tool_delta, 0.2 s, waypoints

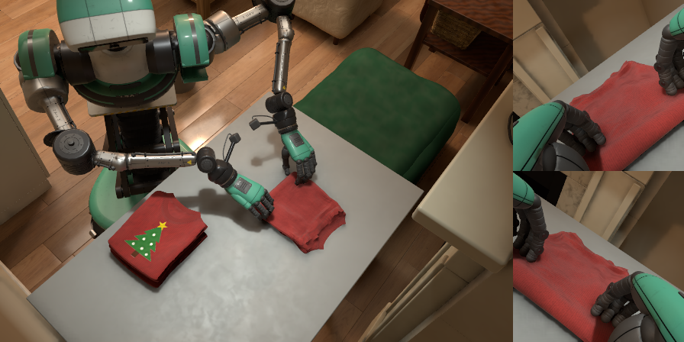R 71 1149 663, 29 96 2, 82 -24 -52, 35, tips 15 22 124, 21 72 126, 4 72 125, -12 73 121, -28 75 109. L 169 1147 763, 2 96 -29, -59 24 77, 36, tips 15 -21 125, 21 -72 125, 4 -72 126, -12 -73 122, -28 -74 109. Base. Camera 1952, 4 83 56, 100 -5 0

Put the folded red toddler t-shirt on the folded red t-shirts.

R500499503500500500501t500500500i500500500m500501500r500500500l500500500 L500500502500500500501t500500500i500500500m500500500r500499500l500499500 B500500500
